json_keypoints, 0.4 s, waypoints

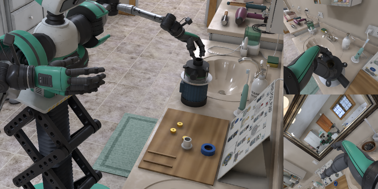R 425 -333 585, 31 95 -4, 95 -31 6, 96, tips 15 -12 123, 21 106 124, 4 106 125, -13 107 122, -28 104 102. L 402 559 258, 50 -13 -86, -23 -97 2, 42, tips 15 -18 124, 24 -75 125, 6 -76 125, -10 -40 66, -21 -39 60. Base. Camera 1015 -1106 1077, -41 75 -51, 87 50 4
{"right": {"points": [388.3, -447.2, 590.4, 370.2, -315.5, 581.6, 480.4, -350.9, 589.0], "thumb": [14.9, -12.0, 123.1], "index": [21.1, 105.6, 124.2], "middle": [3.9, 106.3, 125.3], "ring": [-12.5, 106.7, 121.6], "little": [-28.1, 104.4, 102.2]}, "left": {"points": [342.3, 574.7, 360.3, 395.2, 528.4, 258.2, 409.6, 589.0, 257.1], "thumb": [15.1, -17.8, 124.5], "index": [23.7, -74.6, 125.3], "middle": [5.9, -75.8, 125.4], "ring": [-10.1, -39.8, 65.8], "little": [-21.1, -39.0, 59.8]}, "base": [0.0, 0.0, 0.000]}

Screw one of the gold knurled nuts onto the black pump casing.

{"right": {"points": [388.8, -447.8, 590.0, 370.7, -316.1, 581.3, 480.9, -351.5, 588.6]}, "left": {"points": [375.8, 478.3, 373.6, 411.2, 438.7, 262.8, 427.1, 488.9, 262.5], "thumb": [15.6, -26.3, 123.4], "index": [23.2, -69.7, 124.8], "middle": [5.9, -70.0, 124.8], "ring": [-10.2, -40.0, 65.9], "little": [-21.0, -38.9, 58.8]}, "base": [-0.1, 0.0, 0.000]}
